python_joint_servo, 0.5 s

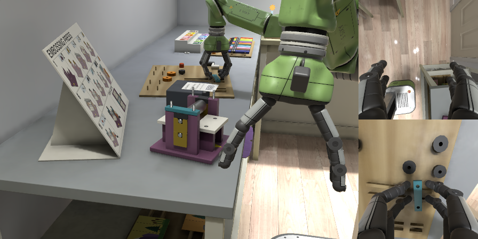R joints 22 -19 77 47 131 132 -89, 462 -349 830, -1 0 -100, -95 -32 1, 29, tips 18 -23 147, 18 23 147, -18 23 147, -18 -22 147. L joints 69 -14 81 58 122 145 -131, 246 628 970, 8 23 -97, 99 -7 7, 126, tips 18 74 147, 18 -74 147, -18 -74 147, -18 74 147. Torso joints 672. Base. Camera 276 1134 1229, 20 -91 -36, -98 -22 0
right.servo_j([0.377, -0.336, 1.343, 0.820, 2.290, 2.309, -1.553])
right.gripper.move(0.029)
right.move_thumb(0.018, -0.023, 0.147)
right.move_index(0.018, 0.023, 0.147)
right.move_middle(-0.018, 0.023, 0.147)
right.move_ring(-0.018, -0.022, 0.147)
left.servo_j([1.205, -0.237, 1.418, 1.015, 2.127, 2.536, -2.281])
left.gripper.move(0.126)
left.move_thumb(0.018, 0.074, 0.147)
left.move_index(0.018, -0.074, 0.147)
left.move_middle(-0.018, -0.074, 0.147)
left.move_ring(-0.018, 0.074, 0.147)
torso.move(0.672)
base.move(0.000, 0.000, 0.000)

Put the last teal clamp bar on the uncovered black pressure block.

right.servo_j([0.374, -0.337, 1.331, 0.827, 2.298, 2.297, -1.542])
base.move(0.000, 0.000, -0.001)
